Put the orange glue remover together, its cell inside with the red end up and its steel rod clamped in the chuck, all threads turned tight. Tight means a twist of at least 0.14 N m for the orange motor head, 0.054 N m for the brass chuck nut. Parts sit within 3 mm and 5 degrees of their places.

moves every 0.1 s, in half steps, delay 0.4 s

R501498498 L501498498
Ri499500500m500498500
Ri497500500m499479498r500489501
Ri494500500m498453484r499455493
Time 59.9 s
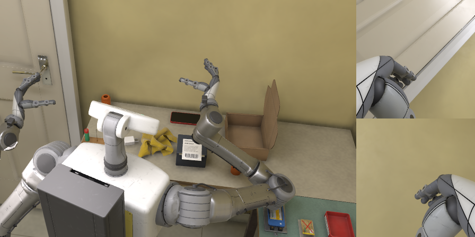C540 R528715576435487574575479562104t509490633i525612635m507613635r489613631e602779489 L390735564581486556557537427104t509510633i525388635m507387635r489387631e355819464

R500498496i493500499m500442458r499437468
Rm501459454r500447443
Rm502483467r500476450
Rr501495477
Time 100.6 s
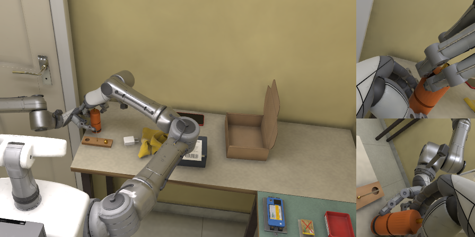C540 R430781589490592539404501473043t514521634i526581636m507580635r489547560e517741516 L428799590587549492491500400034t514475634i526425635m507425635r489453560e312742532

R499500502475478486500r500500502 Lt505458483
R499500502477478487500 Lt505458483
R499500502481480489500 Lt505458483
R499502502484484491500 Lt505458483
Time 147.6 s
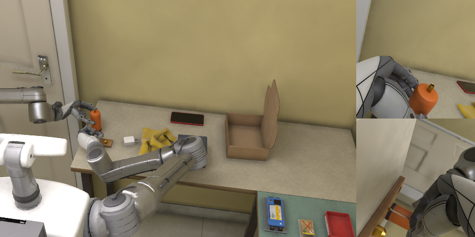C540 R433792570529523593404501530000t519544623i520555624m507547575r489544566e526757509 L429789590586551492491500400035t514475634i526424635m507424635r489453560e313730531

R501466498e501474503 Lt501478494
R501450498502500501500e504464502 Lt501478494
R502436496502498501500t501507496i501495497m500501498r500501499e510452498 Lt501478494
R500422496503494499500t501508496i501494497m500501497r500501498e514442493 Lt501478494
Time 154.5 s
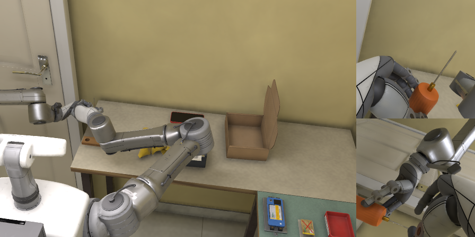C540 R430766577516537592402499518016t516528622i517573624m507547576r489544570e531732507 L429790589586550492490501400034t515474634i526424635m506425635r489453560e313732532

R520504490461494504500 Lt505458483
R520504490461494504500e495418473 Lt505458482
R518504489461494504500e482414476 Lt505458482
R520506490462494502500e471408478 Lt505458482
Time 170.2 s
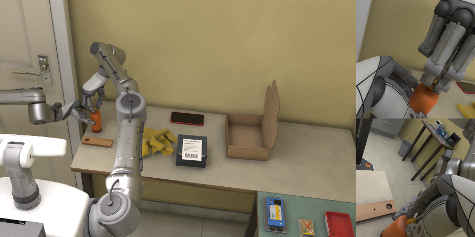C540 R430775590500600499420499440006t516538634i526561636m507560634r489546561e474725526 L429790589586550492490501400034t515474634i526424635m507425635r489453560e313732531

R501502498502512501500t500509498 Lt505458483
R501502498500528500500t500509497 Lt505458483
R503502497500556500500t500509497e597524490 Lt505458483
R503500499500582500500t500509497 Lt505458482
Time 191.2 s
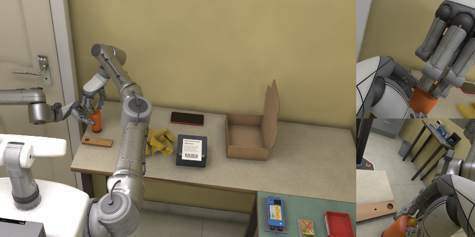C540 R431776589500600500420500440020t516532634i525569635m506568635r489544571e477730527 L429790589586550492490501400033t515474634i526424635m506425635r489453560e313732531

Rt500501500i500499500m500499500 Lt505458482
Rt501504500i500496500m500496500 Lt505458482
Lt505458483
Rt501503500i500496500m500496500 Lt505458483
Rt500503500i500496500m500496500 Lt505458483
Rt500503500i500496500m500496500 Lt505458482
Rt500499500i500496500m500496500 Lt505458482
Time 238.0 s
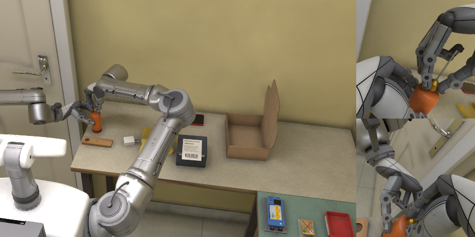C540 R431777589500600500421500561008t516538635i526562636m506562635r489544571e512710513 L429790589586550492490501400033t515474634i526424635m506425635r489453560e313732532

R498498499500576500500t501518494r500501497 Lt505458483
R498500499500584500500t501518494m500495498r500501497 Lt505458483
R498500499503592499500t501519493r500501497 Lt505458483
R498500499503596499500t501519493r500501497 Lt505458482
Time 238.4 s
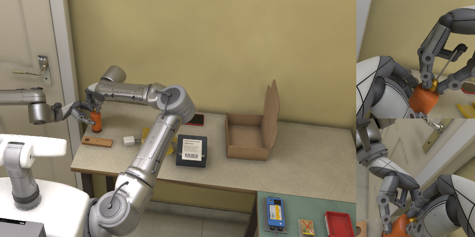C540 R431777589500600499436500577005t517540634i526562635m507560634r489544566e508701511 L429790589586550492490501400033t515474634i526424635m506425635r489453560e313732532

R497498501501592498500t501519493e422486517 Lt505458483
R499498502500564500500t501519493r500501498 Lt505458483
R500498500501528498500t501519493r500501499 Lt505458483
Rt500519493 Lt505458483
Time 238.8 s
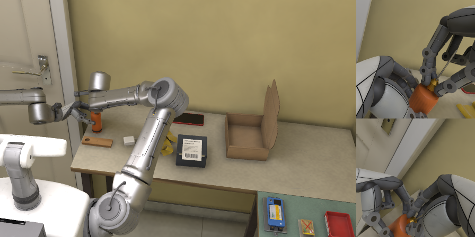C540 R431777589500600500493500600005t517539634i526562635m507560634r489545563e499697512 L429790589586550492490501400033t515474634i526424635m506425635r489453560e313732532

Rt500519493 Lt505458483
R502500501500496500500t500519493 Lt505458483
R501500503500464500500t500519493i498491497 Lt505458483
R502500501500424500500t500519493e564516490 Lt505458483
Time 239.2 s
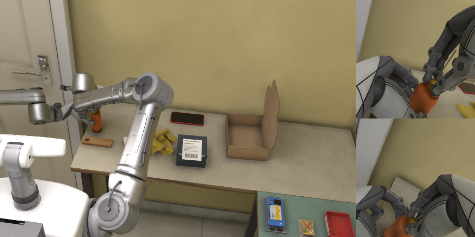C540 R431777589500600500530500595005t517539634i526562635m507560634r489546560e491695513 L429790590586550492490501400033t515474634i526424635m506425635r489453560e313732532

R503500499499398502500t500519493 Lt505458483
R503500499499392502500t500519493 Lt505458483
R500500500499398502500t500518493 Lt505458483
R497500501501410503500t499518493i498490496 Lt505458482
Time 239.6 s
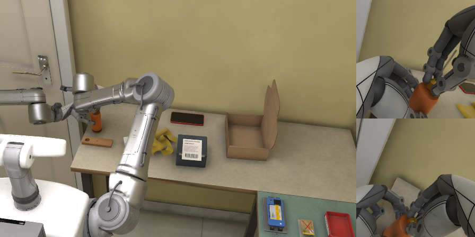C540 R430777589500600500514500599005t517540634i526562635m507560634r489546560e498696512 L428790590586550492490501400033t515474634i526424635m506425635r489453560e313732532

R497500501501416503500t499518493e533578520 Lt505458482
R498498499502412501500t499518494e532628535 Lt505458483
R501500498500410500500t499519493i498491497e508634541 Lt505458483
R501500498499436502500t499519493 Lt505458483
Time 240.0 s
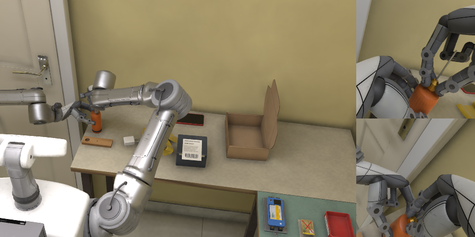C540 R431777589500600499444501583005t517540634i526562635m507560634r489546560e508702511 L429790590586550492490501400033t515474634i526424635m506425635r489453560e313732532

R497500497497470501500t499519493m500497499 Lt505458482
Rt499519493i498490496 Lt505458482
Rt499519493 Lt505458482
Rt499519493 Lt505458482
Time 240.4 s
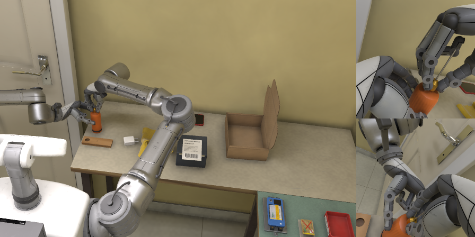C540 R431777589500600501409500542005t517539634i526562635m506559634r489546560e513720516 L429790590586550492490501400033t515474634i526424635m506425635r489453560e313732531

R499500497497502492500t499519493 Lt505458482
R496498498495500482500t499519493 Lt505458482
R495498497494476484500t498519493 Lt505458482
R495500496493448492500t498519493 Lt505458483
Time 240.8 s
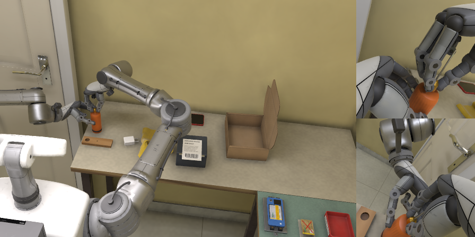C540 R431777589500600500404499529005t517540634i526562635m506559634r489546560e511724517 L429790589586550492490501400033t515474634i526424635m506425635r489453560e313733531

R499500497492432498500t498518493 Lt505458483
R500500496493430501500t498518493i497489496m500499499 Lt505458482
R499500493496450500500t498519493 Lt505458482
R499500493496480498500t498518493 Lt505458482
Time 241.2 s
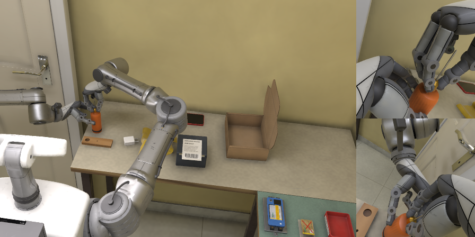C540 R431777590507600498403508524004t517540634i526562635m506559634r489546560e506723519 L428790589586550492490501400033t515474634i526424635m506425635r489453560e313733531

R500500496499524497500t498518493e516488494 L501514498t505458482
R502500496503562497500t498518493 Lt505458482
R503500495506584496500t498519493 Lt505458482
R503498495508590497500t497519493e563452468 Lt505458483
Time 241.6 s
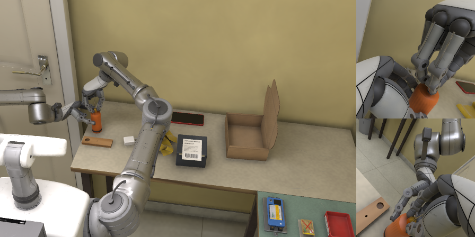C540 R431777590507600498402507480004t517540634i526563635m506558633r489546560e494729524 L429790590586550492490501400033t515474634i526424635m506425635r489453560e313733531

R499500497508590497500t497519493 Lt505458483
R499500497507590499500t497519493i498491497m500495499e516432474 Lt505458483
R499500497507588499500t497519493m500495498 Lt505458483
R501500498510586498500t497519493 Lt505458483
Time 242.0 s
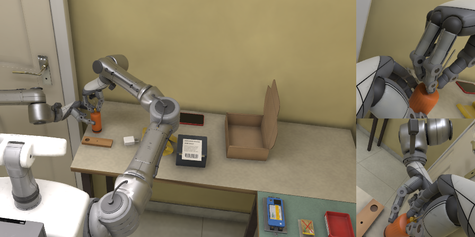C540 R431777589509600497403509523005t517540634i526562635m506560634r489546560e507721518 L429790590586550492490501400033t515474634i526424635m506425635r489453560e313732531

R500500500507560499500t497518493m500492496 Lt505458483
R501500503504528500500t497518493 Lt505458483
Rt496518493i498494498m500492497 L501516498t505458483
Rt496518493 Lt505458483
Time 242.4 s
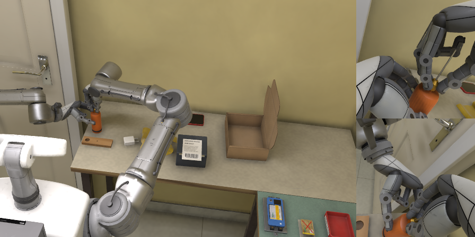C540 R430777589509600497431508571005t517540634i526560635m506562635r489546560e509710514 L429790590586550492490501400033t515474634i526424636m506425635r489453560e313732532

R502500501498498499500t496519493 Lt505458483
R502500501496474500500t496518493 Lt505458483
R504500502495442502500t496518493 Lt505458483
R504500502492424503500t496518493 Lt505458483
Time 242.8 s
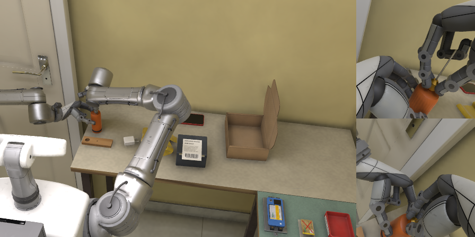C540 R430777589508600498453506588005t517540634i525560635m507562635r489546560e507707513 L429790590586550492490501400033t515474634i526424636m506425635r489453560e313732532

R502500501492420503500t496518493i499493497 Lt505458483
R500500500492418503500t496518493i499491496m500494497 Lt505458483
R498500499492420503500t495518493i498490496 Lt505458483
R496498498494444504500t495518493m500496498 Lt505458483
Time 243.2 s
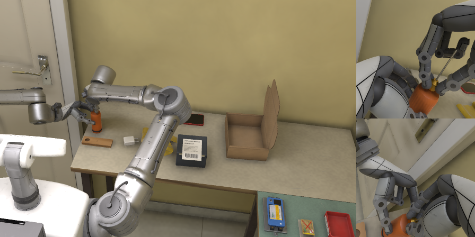C540 R430777589509600498437508577005t517540634i525561635m507562635r489546560e509709514 L429790590586550492490501400033t515474634i526424636m506425635r489453560e313732532

R495498496497474503500t495518493 Lt505458482
Rt495518493m500499499 Lt505458482
Rt495518493i498489496 Lt505458482
R501500498500500500500t495518493 Lt505458482
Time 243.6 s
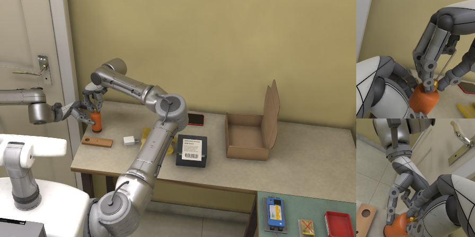C540 R431777590509600498404509526004t517540634i526563635m507559634r489546560e505722519 L429790590586550492490501400033t515474634i526424635m506425635r489453560e313732531

Rt495518493 Lt505458482
Rt495518493 Lt505458483
Rt494517493 Lt505458483
R501500498500500500500t494517493 Lt505458483
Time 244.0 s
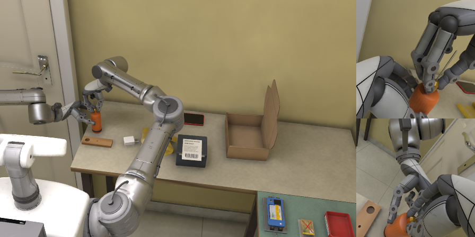C540 R431777590509600498403509521004t517540634i526563635m506559634r489546560e505722519 L429790590586550492490501400033t515474634i526424635m506425635r489453560e313732531

Rt494517493 Lt505458483
Rt494517494 Lt505458483
Rt494517494i497488496 Lt505458483
Rt494517494 Lt505458483
R499498497t496510497i498493498m500499500 Lt505458483
R497498497499498502500t500501500i500499500m500499500 Lt505458483
R495498496t500499500i500501500m500501500 Lt505458483
R497498497499498502500 Lt505458482
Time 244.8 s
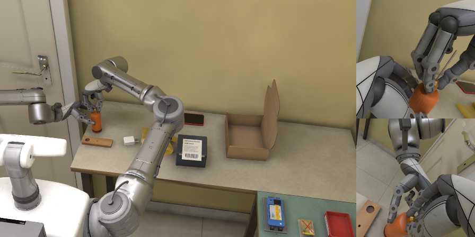C540 R431777590509600498403509521005t517540634i526563636m506559634r489546560e505722519 L429790590586550492490501400033t515474634i526424635m506425635r489453560e313732532

Rt500500499i500501500m500502500 Lt505458482
Ri500502500 Lt505458483
Rt500498499i500505500m500505500 Lt505458483
Rt499496499m500507500r500498505 Lt505458483
Rt499496500m501508501r500497507 Lt505458483
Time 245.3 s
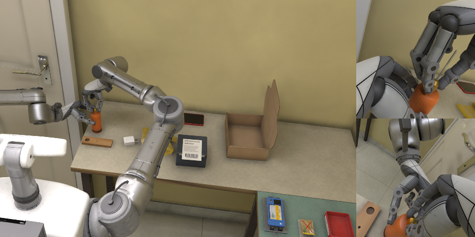C540 R431777589508600498402509520009t516537634i526564636m506561634r489546560e505723519 L429790590586550492490501400033t515474634i526424635m506425635r489453560e313732531

Ri499500500m501504501r500498508 Lt505458483
Rr500499506 Lt505458483
R501498498 Lt505458483
R501498498499502502500m500499500r500500502 Lt505458483
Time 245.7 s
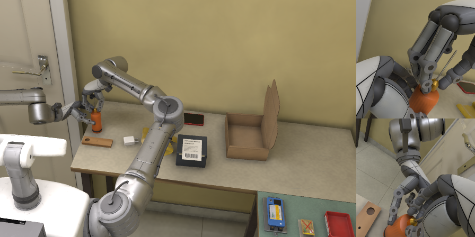C540 R430777589508600498402508520019t516534633i526569636m506568634r489544565e505723519 L429790590586550492490501400033t515474634i526424635m506425635r489453560e313732532

R503498499502510505500 Lt505458483
R504500500504516511500 Lt505458483
R505502498505520513500 Lt505458482
R503502497504516511500 Lt505458483
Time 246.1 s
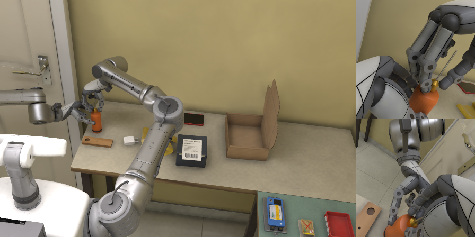C540 R430776589508600498402508520020t516532634i525568636m507569635r489543570e505723519 L429790590586550492490501400033t515474634i526424635m506425635r489453560e313732532

Lt505458483
R500500500 Lt505458483
Lt505458483
Lt505458483
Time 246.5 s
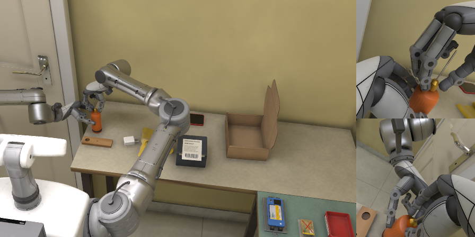C540 R431777589500600500405500532020t516532634i525568636m507568635r489543571e511723517 L429790590586550492490501400033t515474634i526424635m506425635r489453560e313732532

Rt500502500i500496499m500497500 Lt505458482
Rt501504501i500494500m500496501 Lt505458483
Rm500495500 Lt505458483
Rt501504500i500496500m500495500 Lt505458483
Rt501506500i500494500m500494500 Lt505458483
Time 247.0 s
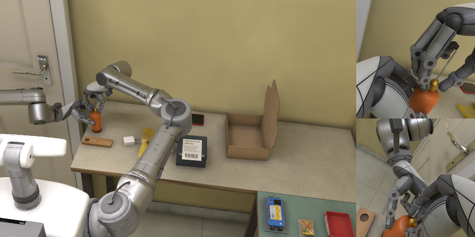C540 R430777589500600500406500533020t516532634i525568636m507568635r489543571e512723517 L429790590586550492490501400033t515474634i526424635m506425635r489453560e313732532

Rt500501500m500495500 Lt505458483
Rt500504499i500498499m500498499 Lt505458483
Rt501514495i498495497m499494496r500500498 Lt505458483
Rt503524490i498491495m499491494r500500497 Lt505458483
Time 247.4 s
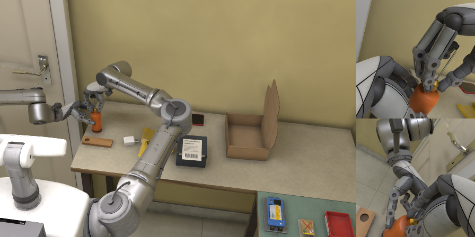C540 R431777589500600500406500533010t516536635i526562636m507563635r489543571e512723517 L429790590586550492490501400033t515474634i526424635m506425635r489453560e313732532

Rt503526489i497489495m499489494r500500497 Lt505458483
R500498500500506500500t503525490i497488495m499489494r500500497 Lt505458483
R500498500500520500500t502524491r500500497 Lt505458483
R500498500500534500500t502524491r500500497 Lt505458483
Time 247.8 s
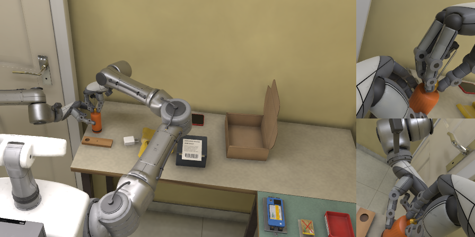C540 R430777589500600500406500533007t516537635i526560635m507561635r489543571e512723517 L429790590586550492490501400033t515474634i526424635m506425635r489453560e313732532

R501498498500544500500t502522492i498489496m500490496r500501497e506462487 Lt505458483
R500498500500550500500t501517494i499492497m500492497r500501497 Lt505458483
R500498500502552501500t501517494r500501497 Lt505458483
R500500500502554501500t501517494 Lt505458483
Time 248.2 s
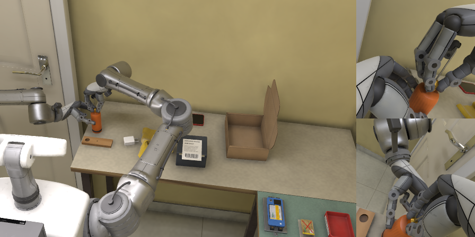C540 R431777589500600500409500542005t517539634i525560635m506560635r489543566e513720515 L429790590586550492490501400033t515474634i526424636m506425635r489453560e313732532

R501500498500554500500t501517494r500501498 Lt505458483
R500498500500544500500t501517494e487480499 Lt505458483
R502498501500524500500t501517494r500502499 Lt505458483
Rt501517494 Lt505458483
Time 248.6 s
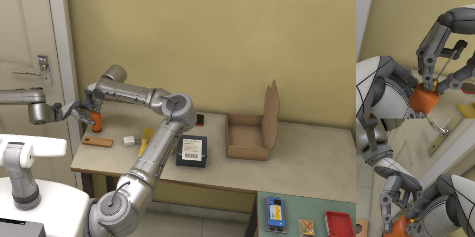C540 R431777589500600500426500567005t517539634i526559635m507560635r489544562e514713513 L429790590586550492490501400033t515474634i526424636m506425635r489453560e313732532

Rt501518493m499490495 Lt505458483
Rt501521492i498492497m499489494 Lt505458483
Rt500512496i499496498m500494497 L499512497t502475493i498513497m500512496
R502498501t500501500i500499500m501500500 L499508497t500498500i500501500m500501500
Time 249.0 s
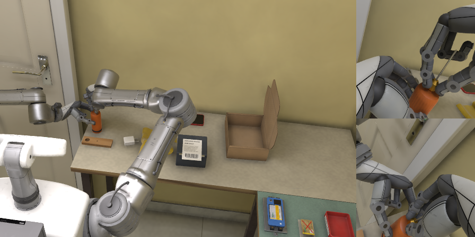C540 R430777589500600500448500586005t517539634i526559635m507561636r489546561e512709512 L429790590586550492490501401033t515474634i526424636m506425635r489453560e313732532

R502496501t500499500i500501500m501501500 L501504498t500501500i500499500m500499500
Rt500499500m500501500 L502500496
R501488498i499501500m500501500 L500498496t500500499i500499500
R502470496t500500499i500501500m500501500 L497496497m500499500
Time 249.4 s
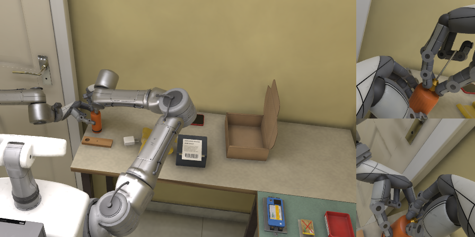C540 R430777589500600500449500586004t517539634i526559635m506561635r489547560e512709512 L429790590586550492490501400034t515474634i526424636m507425635r489453560e313732532

R502448496t500497499i500504499m500504500 L493496497t499504500i500496500m500496500
R502432496t499493500i500510500m500508500r500498505 L484494497t499508500i499493500m500492500r500502505
R503422493501502498500t498490501i500512501m500511500r500497507e491460485 L472492498t498510500i499491499m500490500r500503507
R508416482503506493500t498489500i500513501m500512500r500497507e492450479 L458486500t499509500i499490499m500489500r500503507
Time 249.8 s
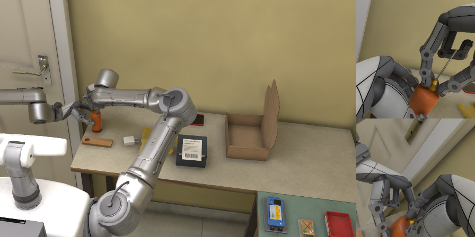C540 R431776590500600500449500586009t516536635i526561635m507563636r489547560e512708512 L429790590586550492490500400038t514476634i527421636m507422635r489453560e313731531

R520424467506512487500t498489500i500512501m500511500r500499506e498446471 L445478495t499508500i500490500m500489500r500501505
R532442451509516480500t498489500i499511500m500511500 L435464488t499508500i500490500m500490500r500500504
R538460441510520474500t498489500i499511500m500511500 L439458480i500495500m500494500r500500503
R541468440511522472500t499493500r500500501 L448458478i500499500m500498500
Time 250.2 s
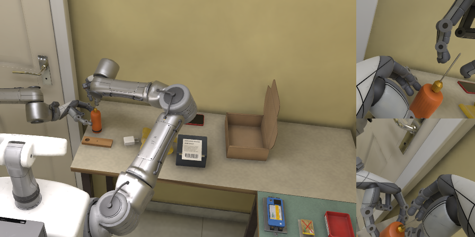C540 R431763589500600500449500586023t515530634i526570635m507570636r489545565e512702509 L425789590586550492490500400052t513484634i526415636m507415635r489455565e311728530

R536472446510520474500 L461466480m500501500
R531476457507516479500 L472474485
R522482466506512483500 L484484491
R518488475503508488500
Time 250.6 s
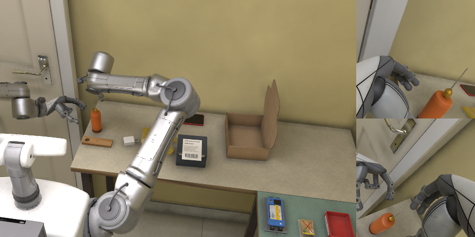C540 R438750579516599506461501592055t513515634i525586636m507586636r489544570e513687499 L411782588586550492491501400075t511494634i526403635m507402635r489456571e304714522

R512494484502506492500
L501498498
hold
R501498498
